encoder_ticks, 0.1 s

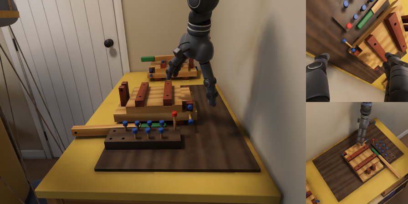R joints 80 51 -101 82 -62 12 5, 815 -376 168, -2 31 -95, -45 85 28, 152, tips 0 -92 177, 15 91 178, -15 90 178. Torso joints 926. Base. Camera 605 -980 394, 12 91 -40, 98 -17 -8
2960,2626,901,2981,1337,2182,2103,152,0,-92,177,15,91,178,-15,90,178,926,0,0,2048

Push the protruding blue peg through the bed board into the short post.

2946,2628,917,2991,1342,2165,2177,152,0,-92,177,15,91,179,-15,90,178,926,0,0,2048
